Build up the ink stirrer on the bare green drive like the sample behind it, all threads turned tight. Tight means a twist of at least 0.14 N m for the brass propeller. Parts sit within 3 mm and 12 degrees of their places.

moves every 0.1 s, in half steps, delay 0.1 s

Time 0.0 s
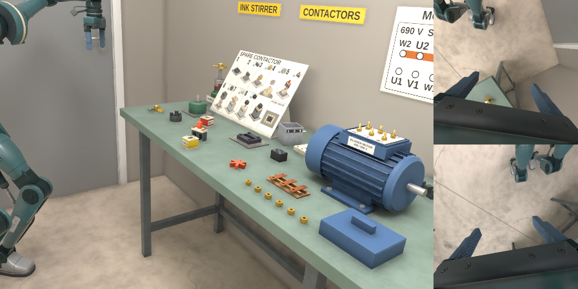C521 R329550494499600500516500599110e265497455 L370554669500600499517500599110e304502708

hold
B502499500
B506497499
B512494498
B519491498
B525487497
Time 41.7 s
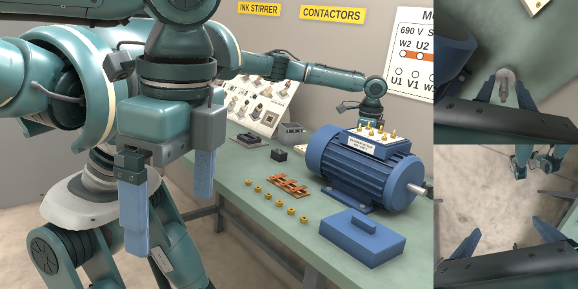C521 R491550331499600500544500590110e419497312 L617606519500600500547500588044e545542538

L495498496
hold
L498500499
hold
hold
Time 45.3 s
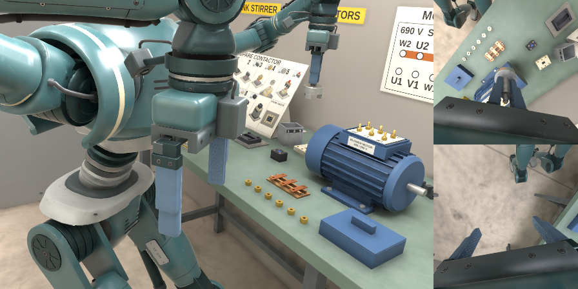C521 R497550342499600500534500594110e426497315 L563544493500600500538500592015e535522549

B464518573
B463519575
B464519574
B467518569
B471516561
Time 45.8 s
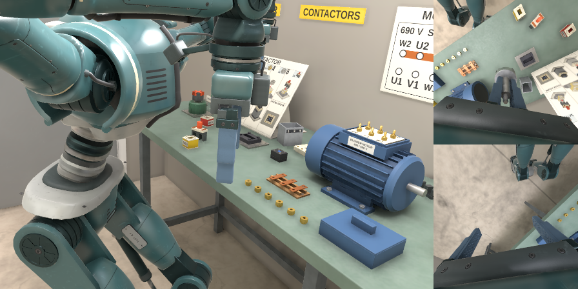C521 R506550372499600500508500600110e444497327 L530544535500600500512500599015e489522581

B476513551
B481510539
B488506524
B496502509
hold
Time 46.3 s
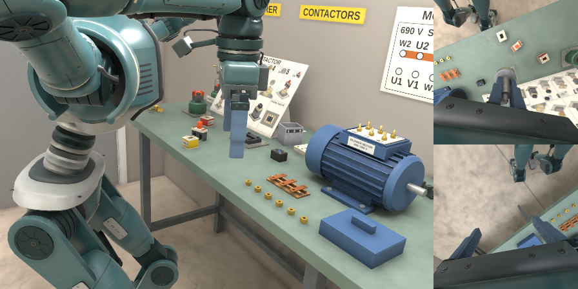C521 R508550389500600499493501600110e455497336 L507544553500600500498500600015e455522595

hold
hold
hold
hold
hold
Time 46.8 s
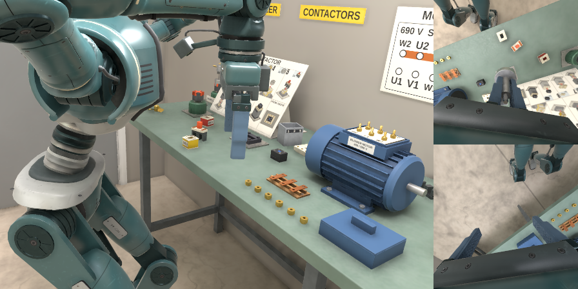C521 R508550389499600500493500600110e455497336 L508544553500600500498500600015e455522595

L515498528500506500500
L531496560500512500500
L542496592499518502500
L545496613500522500500
L538498628500524500500
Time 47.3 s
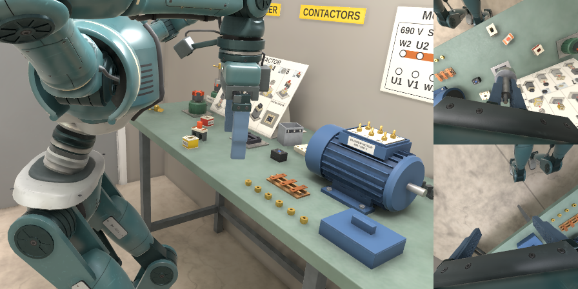C521 R508550389499600500493500600110e455497336 L515544567499600499508501600015e454522595

L526502633500524500500
L510508634501524498500
L496514636503524499500
L478522632503524499500
L465530626500524500500
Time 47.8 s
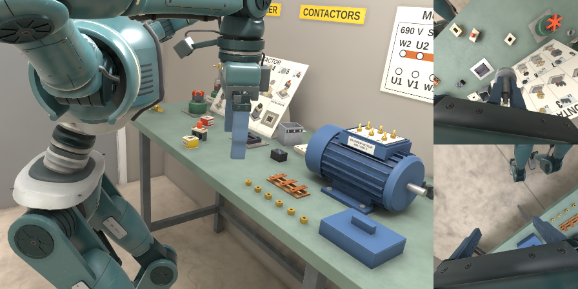C521 R508550389499600500493500600110e455497336 L518547602500600500529500596015e451523596

L451538619500524500500
L441546611500524500500
L430554602501524498500
L421560593501524498500
L416566581503524499500
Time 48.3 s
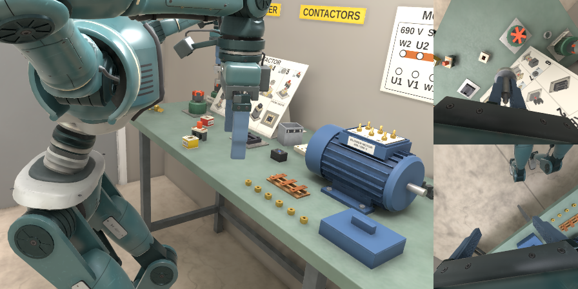C521 R508550389499600500493500600110e455497336 L502559631500600499549500587015e442528597

L416570572502524501500
Re502500501 L426562555500520500500e457524497
L443546539500516500500
L471524519
L488508505
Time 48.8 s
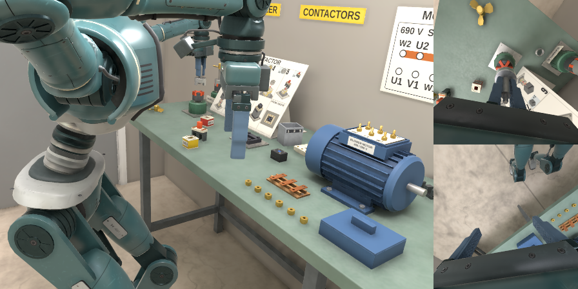C521 R508550389499600500493500600110e455497336 L483574646500600500564500577015e429534597

hold
L500498500500500500500
L500498500
L501500498
L500510496
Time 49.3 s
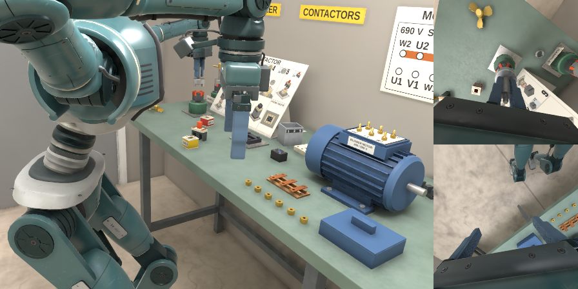C521 R508550389499600500493500600110e455497336 L482575647500600500564500577015e428534597

L499522493
L501526494
L502524496
L501520498
L500520500
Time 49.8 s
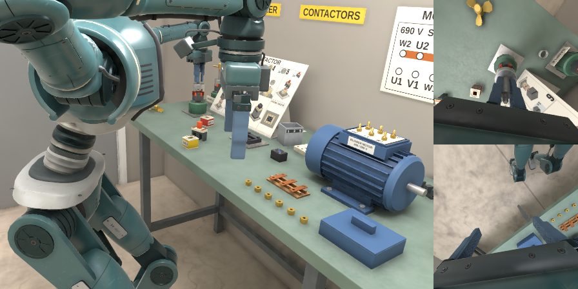C521 R508550389499600500493500600110e455497336 L483581646500600500564500577015e427535596

L500520500
L500520500
L500512500
L500506500500500500507
L500506500500500500506
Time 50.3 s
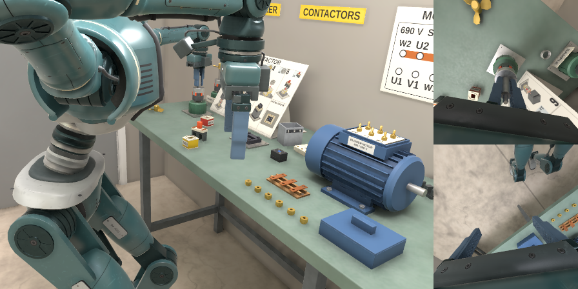C521 R508550389499600500493500600110e455497336 L483584646500600500564500577015e426535596

hold
hold
hold
L500506500500500500529
hold
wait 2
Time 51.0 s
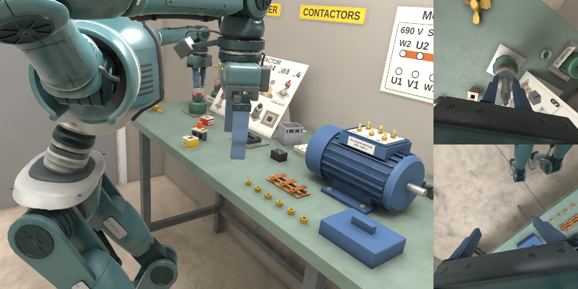C521 R508550389499600500493500600110e455497336 L483585646500600500564500577034e426535596

hold
hold
L492486507
L480462517
L466448524500492500500
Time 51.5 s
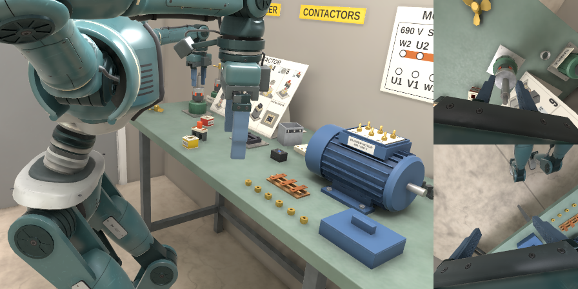C521 R508550389499600500493500600110e455497336 L481583646500600500564500577044e426535596

L456446527500478500500
L438464521500452500500
L420490508500420500500e457524492
L410514498499400502500
L410530492500394500500
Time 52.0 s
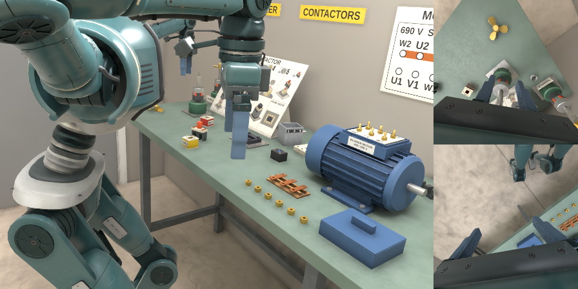C521 R508550389499600500493500600110e455497336 L466575651500600500525500597044e421537595

L416540490500392500500e428520474
L420550490498392499500e435518473
L428558492497392501500e449526473
L436568493498392499500e458536473
L449568495500402500500e466534474
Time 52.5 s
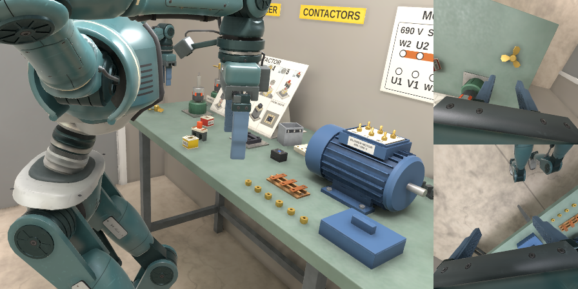C521 R508550389499600500493500600110e455497336 L445587648500600500434500575044e404544588

L462558495500420500500e477528480
L479538497500448500500
L491518500500476500500
hold
hold
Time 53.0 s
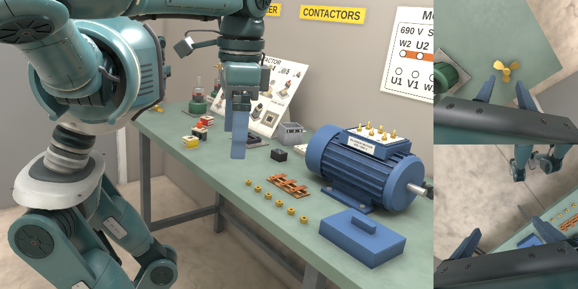C521 R508550389499600500493500600110e455497336 L437598647500600500406500533044e398550583

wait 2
L497528496
L496558494
L498566495
L501554498
L500532500
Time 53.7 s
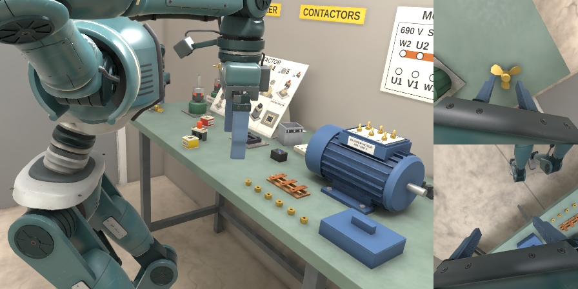C521 R508550389499600500493500600110e455497336 L437607646500600500406500533044e398552582

hold
hold
hold
L500500500500500500468
hold
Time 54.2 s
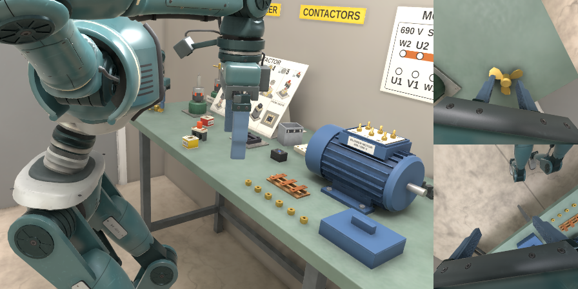C521 R508550389499600500493500600110e455497336 L437611646500600500406500533043e398553582

hold
hold
hold
hold
L500482500500498500500
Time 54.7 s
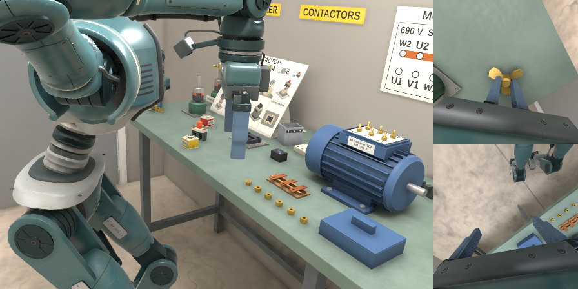C521 R508550389499600500493500600110e455497336 L437611646500600500406500533021e398553582

L500452500500496500500e499492502
L503418499500472500500e500486504
L505394498500430500500e504476511
L513382500499400502500e503442517
L528382498497390501500e506410523
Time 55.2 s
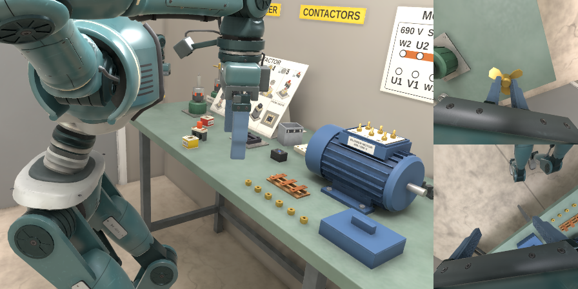C521 R508550389499600500493500600110e455497336 L438593646500600501400500500020e398550583

L546390498497388501500e517400524
Re502500501 L563398495500388500500e532414525
L582414496500388500500e550430525
L597432496500386500500e566458528
L608452497499386502500e582474529
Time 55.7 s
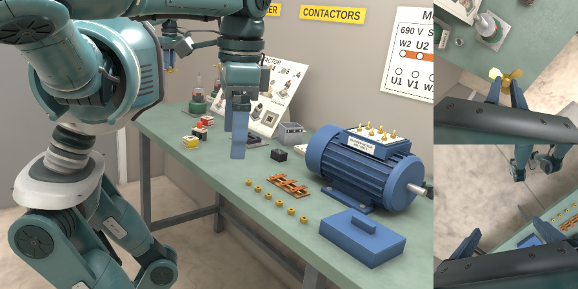C521 R508550389499600500493500600110e455497336 L454566646500600500447500415020e404528589

L615468496500386500500e589490528
L608486497500396500500
L592496498500414500500
L561500499500444500500
L527500500503474499500
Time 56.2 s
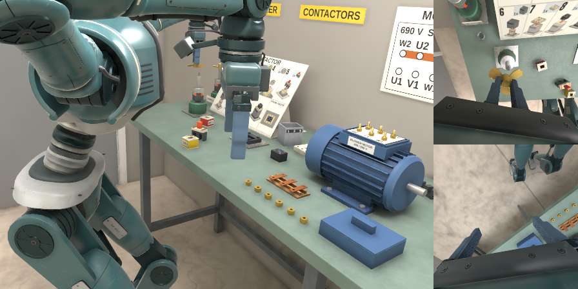C521 R508550389499600500493500600110e455497336 L479560646500600499528499404020e427527596

hold
hold
hold
L500512500
L498524499500502500500
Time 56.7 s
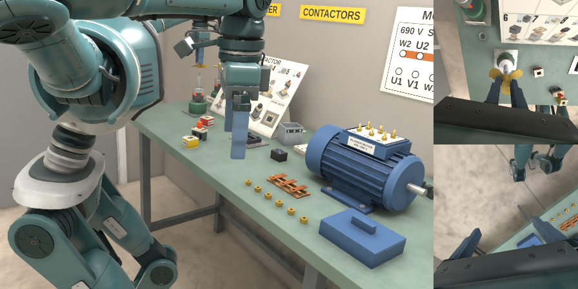C521 R508550389499600500493500600110e455497336 L483561646500600500539500408020e430527597

L499528497
L501524498498502499500
L500522500
L498520499
L500512500
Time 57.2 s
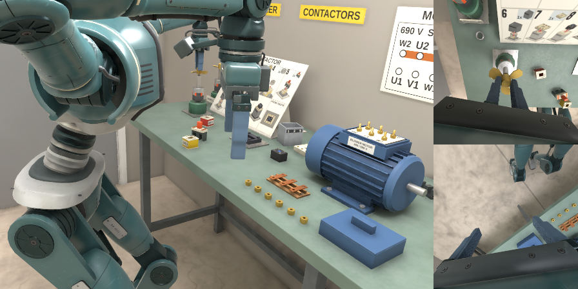C521 R508550389499600500493500600110e455497336 L482568645501600500537499407020e428527596

L500504500
L500504500499500502500
hold
hold
L500504500500524500500
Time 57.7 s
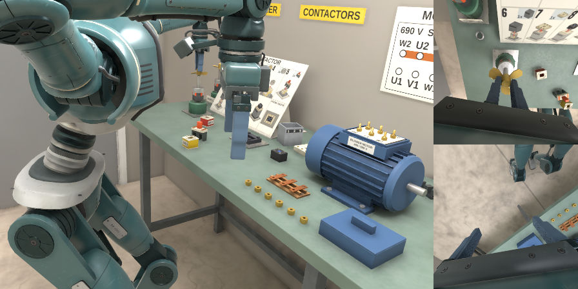C521 R508550389499600500493500600110e455497336 L482568645500600500537500407020e427527596

L499504502500550500500
L499504502500582500500
L499504502500606500500
L499504502500618500500
L498504504500620500500
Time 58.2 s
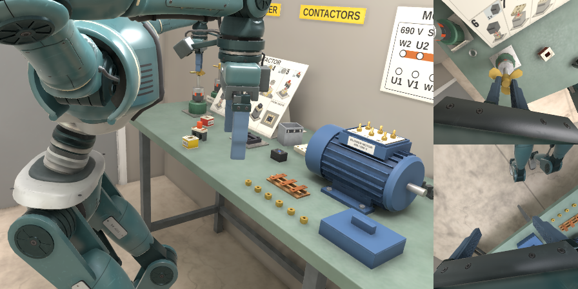C521 R508550389499600500493500600110e455497336 L482568645500600500474500403020e427526596

L499504502500620500500
L501504503500620500500
L501504503500620500500
L501504503500620500500
L499504502500620500500e500504500
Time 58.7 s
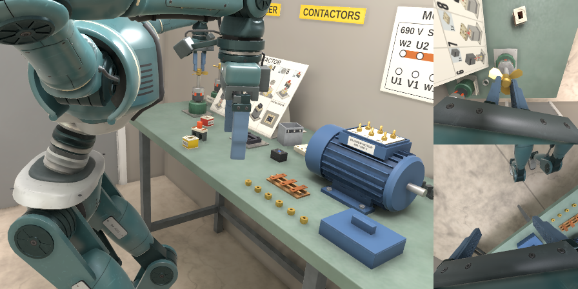C521 R508550389499600500493500600110e455497336 L482568646500600500403500477020e428526596

L499504502500620500500
L501502503500622500500
L502502501500622500500
L500502500501620498500
L500502500501620498500
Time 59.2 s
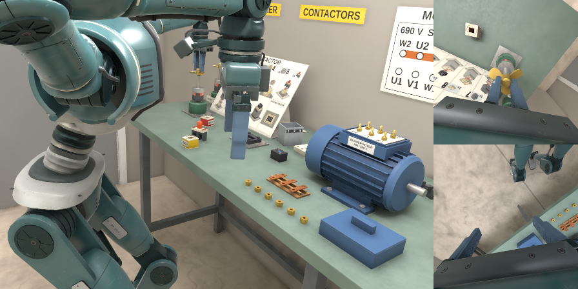C521 R508550389499600500493500600110e455497336 L482568646500600500434500575020e428527596

L500502500500620500500
L500502500500618500500
L500502500501618498500e499504502
L500502500501620498500
L500502500500620500500
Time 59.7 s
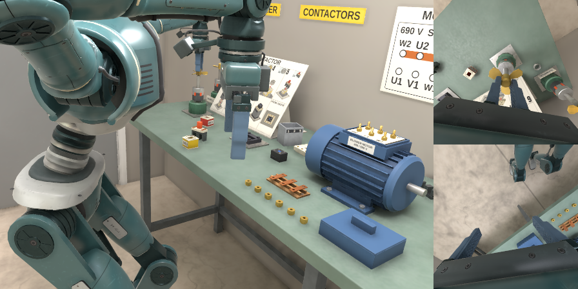C521 R508550389499600500493500600110e455497336 L482568646500600500535500594020e428526596

L500502500500618500500
L500502500501618498500
L500502500501620498500
L499502502501620498500
L499502502500618500500
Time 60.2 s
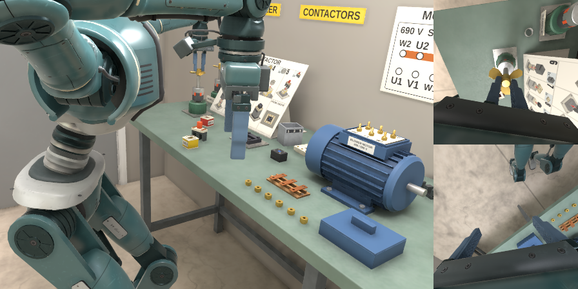C521 R508550389499600500493500600110e455497336 L482568645500600500599500513020e427526596

L499502502500618500500
L500502500501612498500
L500502500501572498500
L500502500500528500500
hold
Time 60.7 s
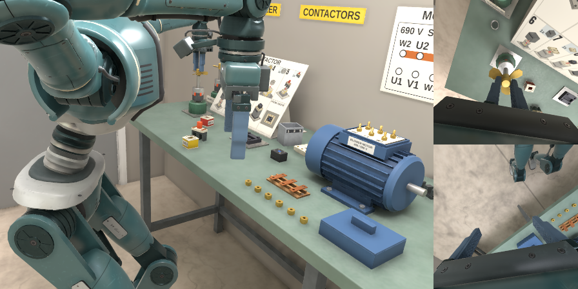C521 R508550389499600500493500600110e455497336 L482568645500600500575500434020e427526596

hold
L500498500500484500510
L500496500500464500500
L499496502500428500500e503510504
L499496502500396500500
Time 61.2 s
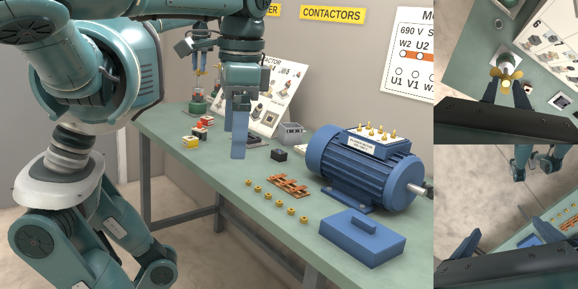C521 R508550389499600500493500600110e455497336 L482568646500600500586500448030e427526596

L502496501500382500500
L500500500499378502500
L500500500499378502500
L500500500500378500500
L500500500500378500500
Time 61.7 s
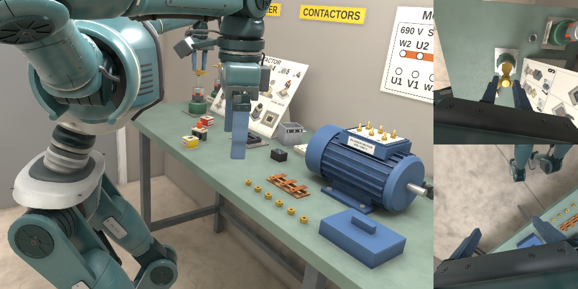C521 R508550389499600500493500600110e455497336 L482567646500600500586500551030e428527596

L500500500500378500500
L500500500499378502500
L500500500499378502500
L500500500500378500500
L500500500500378500500
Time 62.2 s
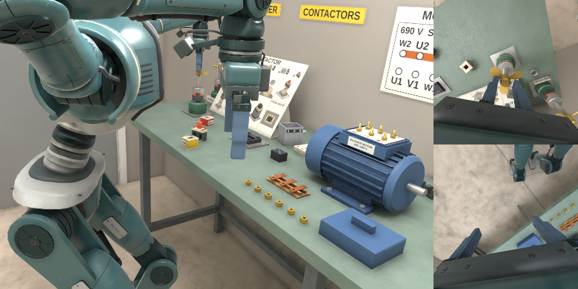C521 R508550389499600500493500600110e455497336 L482567646500600500493500600030e428527596

L500500500500378500500
L500500500499376502500
L500500500499378502500
L500500500500378500500e501506503
L500500500500378500500
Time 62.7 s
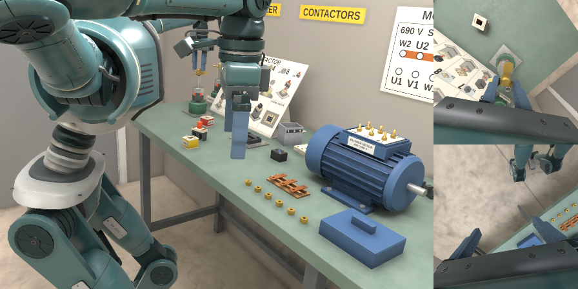C521 R508550389499600500493500600110e455497336 L482567646500600500408500539030e428526596

L500500500500378500500
L500500500499378502500
L500500500500376500500
L500500500500376500500
L500500500500378500500
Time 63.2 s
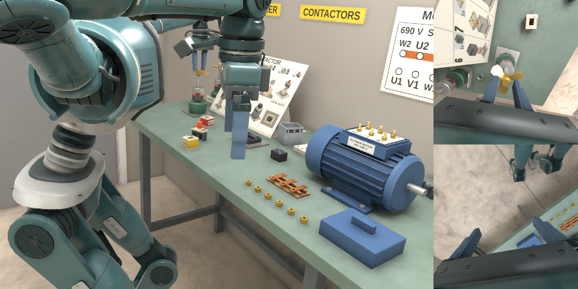C521 R508550389499600500493500600110e455497336 L482567646500600500425500434030e428527596

L500502500499378502500
L500502500499378502500
L500504500499378502500
L500504500500386500500
L500502500500426500500
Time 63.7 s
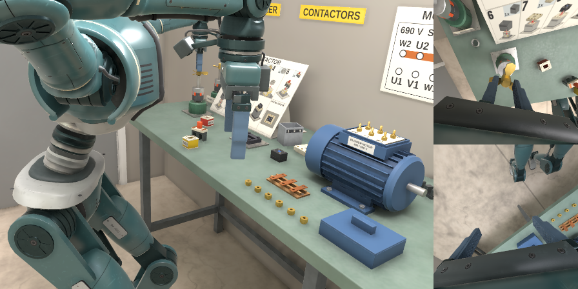C521 R508550389499600500493500600110e455497336 L482568646500600499525499403030e428526596

hold
hold
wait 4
L501500498
hold
L500500500
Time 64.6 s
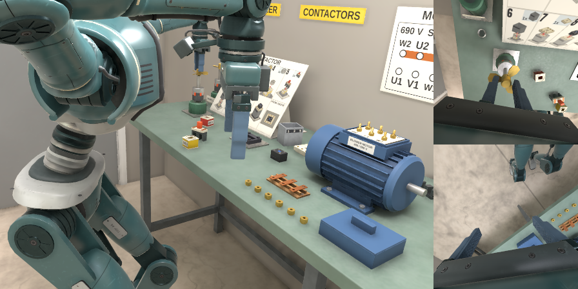C521 R508550389499600500493500600110e455497336 L482568646500600499545499411030e428526596

hold
L500500500500502500482
L500500500500514500500
L500500500500534500500
L500500500500570500500e500506500
L500500500500604500500
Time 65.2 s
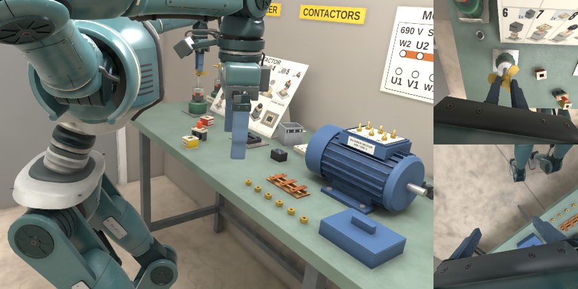C521 R508550389499600500493500600110e455497336 L482568646500600499534500406021e428526596

L500500500501620498500
L500500500501622498500
L500500500501622498500
L500502500500622500500
L500502500500622500500
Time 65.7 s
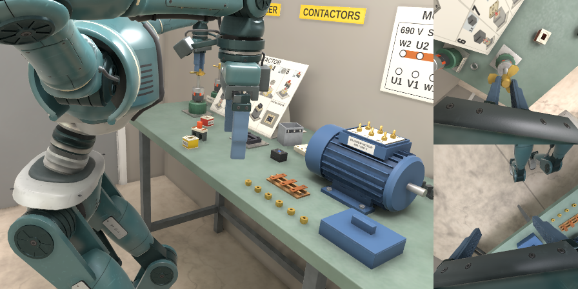C521 R508550389499600500493500600110e455497336 L482568646500600500438500422020e427527596

L500502500500622500500
L500502500500622500500
L500502500500622500500
L500502500500622500500e499508502
L500502500498622499500
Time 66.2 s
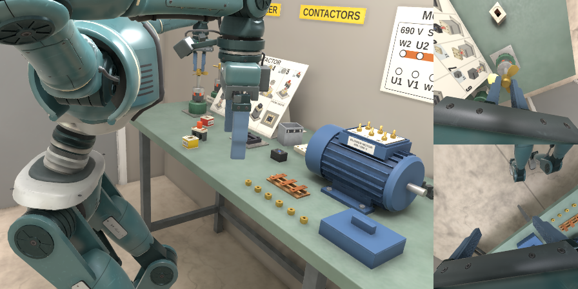C521 R508550389499600500493500600110e455497336 L482568646499600500402499521020e427526596

L500502500498624499500
L500502500498622499500
L500502500501622498500
L500502500501622498500
L500502500500622500500
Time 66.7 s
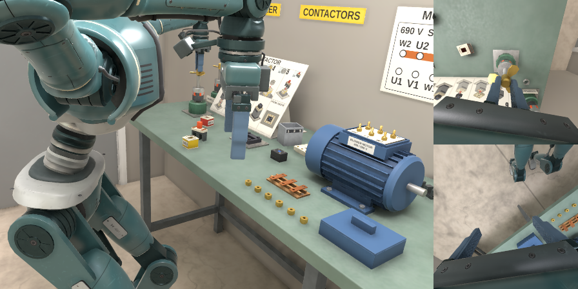C521 R508550389499600500493500600110e455497336 L482568646500600500475500597020e427527596

L500502500500622500500
L500502500500622500500
L500502500500622500500
L500502500500622500500
L500502500500624500500
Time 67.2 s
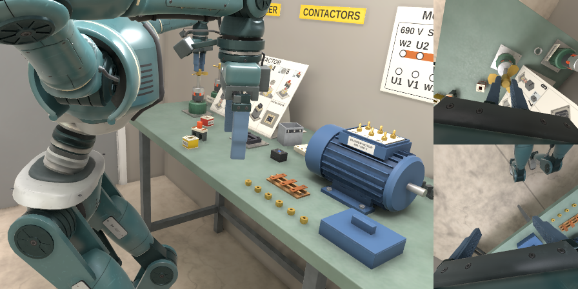C521 R508550389499600500493500600110e455497336 L482568646500600500567500574020e427526596

L500502500500622500500
L500502500500622500500
L500502500498622499500e502506501
L500502500498614499500
L500502500500574500500
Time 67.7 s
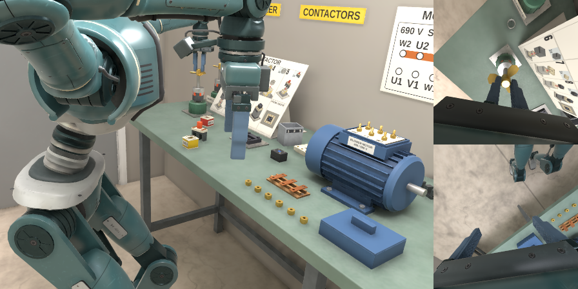C521 R508550389499600500493500600110e455497336 L482568646500600500593500462020e427526596

hold
hold
hold
L499500502500484500510
L499498502500464500500
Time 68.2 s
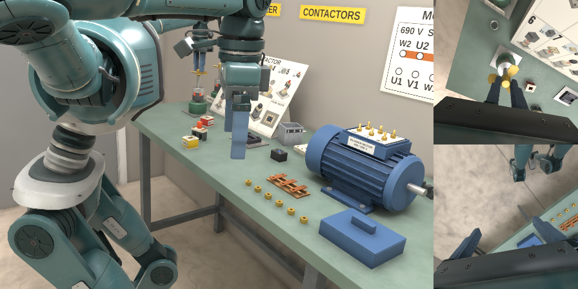C521 R508550389499600500493500600110e455497336 L482568646500600500576500435020e427527596

L500496500500428500500
L500496500500398500500
L500498500500382500500
L500498500500378500500
L500500500500376500500
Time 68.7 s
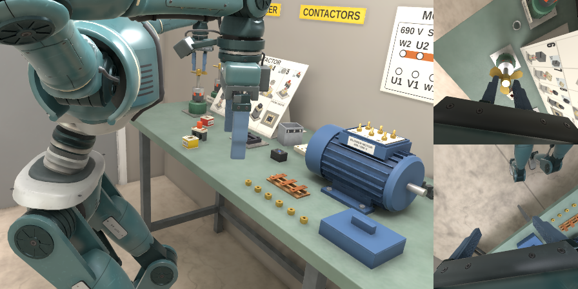C521 R508550389499600500493500600110e455497336 L482568646500600500600500498030e428526596

L500500500500376500500
L500500500500378500500
L502500501499378502500
L502500501499378502500e505510503
L500500500500378500500
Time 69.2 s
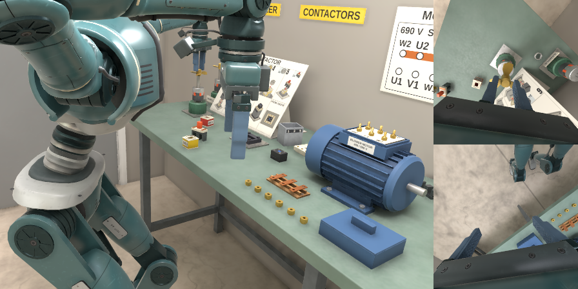C521 R508550389499600500493500600110e455497336 L482568646500600500546500589030e428526596

L500500500500378500500
L498500499499378502500
L501500498500378500500
L500500500500378500500
L500500500500378500500
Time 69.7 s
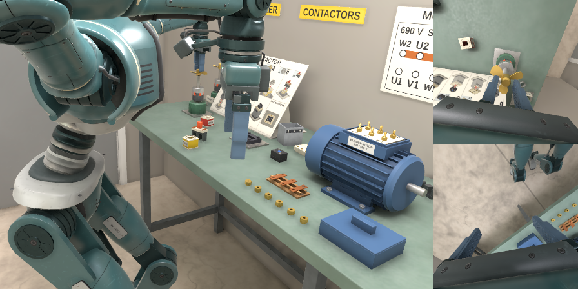C521 R508550389499600500493500600110e455497336 L483568646500600500441500581030e428527596

L500500500500378500500
L500500500500378500500
L499500502500378500500
L500500500500378500500
L500500500500378500500
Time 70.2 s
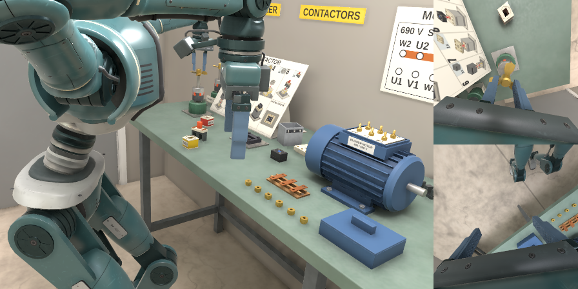C521 R508550389499600500493500600110e455497336 L482568646500600500401500484030e428526596

L500500500500376500500
L500500500500378500500e501510503
L500502500500378500500
L500502500500378500500
L500504500499378502500
